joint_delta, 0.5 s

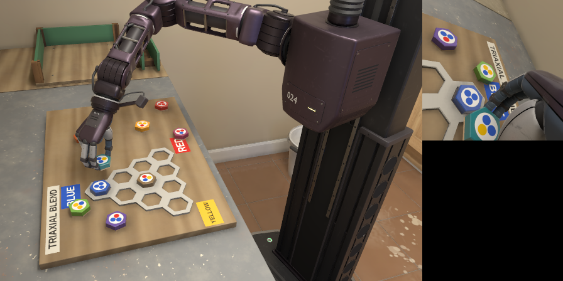R joints 102 59 -121 102 80 -33 18, 529 -217 73, 0 -1 -100, 86 52 0, 35, tips 13 14 104, 20 62 106, 5 62 105, -8 34 49, -18 34 44. Torso joints 612. Base. Camera 722 500 632, -47 -67 -57, -83 55 5

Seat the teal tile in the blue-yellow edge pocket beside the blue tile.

R429405563616176340996486t501515497i499491499m500492498r500501499l500500500 B500500500
